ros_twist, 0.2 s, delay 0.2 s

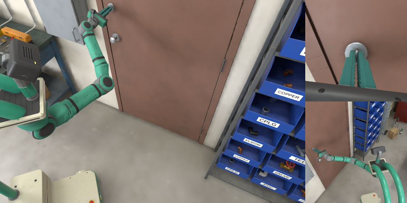R 568 787 1319, 71 71 0, 65 -64 -41, 6. Camera 390 -704 2091, 20 60 -78, 95 -32 -1

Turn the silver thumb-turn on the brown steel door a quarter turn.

twist: {linear: {x: -0.001, y: 0.001, z: -0.005}, angular: {x: 1.38, y: 1.40, z: 0.00}}
gripper: {position: 0.000}
